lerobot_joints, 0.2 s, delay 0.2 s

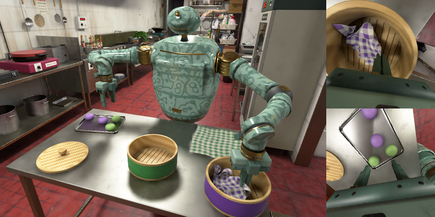R joints 91 72 -80 130 126 -113 5, 386 -302 145, 0 0 -100, -100 1 0, 60. L joints 76 54 -69 75 110 -107 73, 556 413 53, -1 0 -100, -35 94 0, 3. Torso joints 275. Base. Camera 1124 376 554, -82 -39 -42, -44 90 1
{"right_j1.pos": 91.5, "right_j2.pos": 72.1, "right_j3.pos": -80.2, "right_j4.pos": 129.9, "right_j5.pos": 126.1, "right_j6.pos": -113.3, "right_j7.pos": 5.4, "right_grip.pos": 55, "left_j1.pos": 76.1, "left_j2.pos": 53.8, "left_j3.pos": -68.7, "left_j4.pos": 74.8, "left_j5.pos": 110.3, "left_j6.pos": -107.0, "left_j7.pos": 73.4, "left_grip.pos": 3, "t1.pos": 274.9, "forward.pos": 0.0, "left.pos": 0.0, "turn_left.pos": 0.0}

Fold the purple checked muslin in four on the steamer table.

{"right_j1.pos": 91.4, "right_j2.pos": 72.2, "right_j3.pos": -80.2, "right_j4.pos": 129.9, "right_j5.pos": 126.0, "right_j6.pos": -113.3, "right_j7.pos": 5.3, "right_grip.pos": 55, "left_j1.pos": 84.4, "left_j2.pos": 53.5, "left_j3.pos": -69.6, "left_j4.pos": 76.5, "left_j5.pos": 118.7, "left_j6.pos": -117.6, "left_j7.pos": 81.3, "left_grip.pos": 4, "t1.pos": 275.1, "forward.pos": 0.2, "left.pos": -0.1, "turn_left.pos": 0.0}
